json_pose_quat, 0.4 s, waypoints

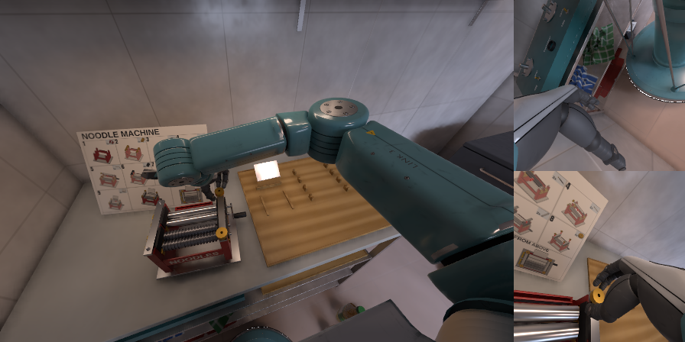R 495 -9 971, -1 0 -100, 81 -58 -1, 36, tips 14 22 124, 24 72 125, 7 74 125. L 25 337 610, -38 27 -89, -88 21 43, 96, tips 15 12 123, 21 -106 124, 4 -106 125. Base. Head -17 43. Camera 150 -25 1360, 69 -22 -69, -30 -95 0
{"right": {"position": [0.495, -0.009, 0.971], "rotation": [0.002, -0.889, -0.458, 0.003], "gripper": 0.036, "thumb": [0.014, 0.022, 0.124], "index": [0.024, 0.072, 0.125], "middle": [0.007, 0.074, 0.125]}, "left": {"position": [0.025, 0.337, 0.610], "rotation": [0.071, 0.587, -0.774, -0.227], "gripper": 0.096, "thumb": [0.015, 0.012, 0.123], "index": [0.021, -0.106, 0.124], "middle": [0.004, -0.106, 0.125]}, "base": [0.000, 0.000, 0.000], "head": [-0.302, 0.759]}

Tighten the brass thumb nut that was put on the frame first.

{"right": {"position": [0.492, -0.014, 0.971], "rotation": [0.001, -0.735, -0.678, 0.004], "gripper": 0.035, "thumb": [0.015, 0.022, 0.125], "middle": [0.007, 0.072, 0.125]}, "left": {"position": [0.025, 0.336, 0.610]}}
